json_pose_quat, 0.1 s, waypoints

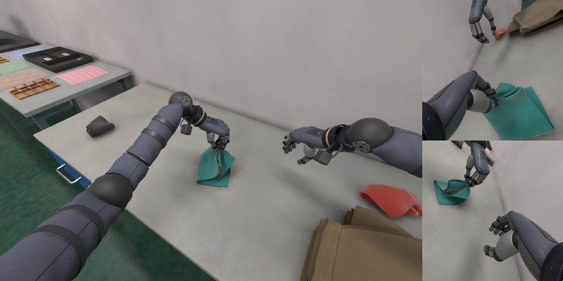R 538 -266 962, 17 -3 -99, 85 52 13, 35, tips 15 22 124, 21 72 125, 4 72 125, -13 73 122, -28 74 109. L 618 -32 915, 0 -11 -99, -3 99 -11, 0, tips 15 -36 125, 19 -52 126, 5 -50 127, -13 -47 122, -28 -49 109. Base. Head 0 42. Camera 134 0 1388, 74 0 -67, 0 -100 0
{"right": {"position": [0.538, -0.266, 0.962], "rotation": [0.081, 0.490, 0.867, 0.029], "gripper": 0.035, "thumb": [0.015, 0.022, 0.124], "index": [0.021, 0.072, 0.125], "middle": [0.004, 0.072, 0.125], "ring": [-0.013, 0.073, 0.122], "little": [-0.028, 0.074, 0.109]}, "left": {"position": [0.618, -0.032, 0.915], "rotation": [0.001, -0.017, 0.998, -0.053], "gripper": 0.000, "thumb": [0.015, -0.036, 0.125], "index": [0.019, -0.052, 0.126], "middle": [0.005, -0.050, 0.127], "ring": [-0.013, -0.047, 0.122], "little": [-0.028, -0.049, 0.109]}, "base": [0.000, 0.000, 0.000], "head": [-0.001, 0.731]}

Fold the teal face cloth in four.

{"right": {"position": [0.530, -0.239, 0.963], "rotation": [0.114, 0.438, 0.891, 0.043], "index": [0.021, 0.071, 0.125], "middle": [0.004, 0.071, 0.125], "ring": [-0.013, 0.072, 0.122]}, "left": {"rotation": [0.002, -0.021, 0.999, -0.047], "thumb": [0.017, -0.057, 0.118], "index": [0.019, -0.038, 0.121], "middle": [0.005, -0.041, 0.123]}, "base": [0.000, 0.000, 0.001]}
